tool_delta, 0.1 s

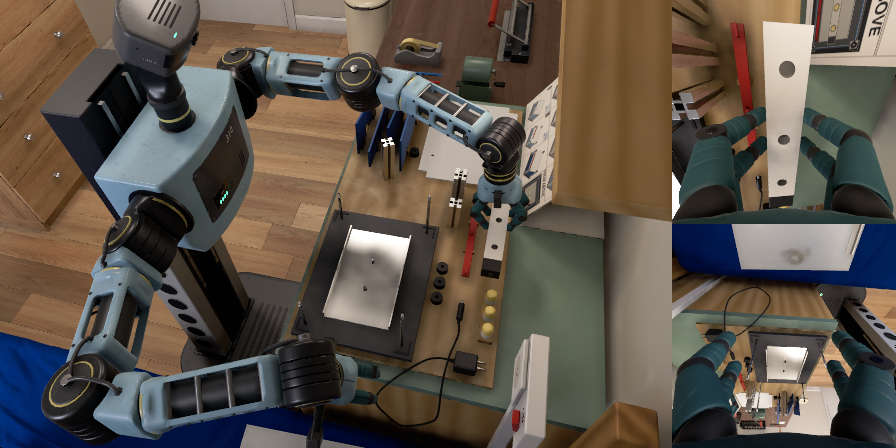R -69 788 296, 6 95 31, -98 0 19, 100, tips 19 -58 131, 19 58 131, -19 58 131, -19 -58 131. L 267 896 676, 14 99 -4, 95 -14 -27, 30, tips 19 23 130, 19 -23 130, -19 -24 130, -19 22 130. Base. Camera 1793, -7 79 61, 100 9 0

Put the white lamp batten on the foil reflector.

R500500500500500500501t500500500i500500500m500500500r500500500 L496501432500500500485t500481492i500530486m500531486r500471486 B500500500
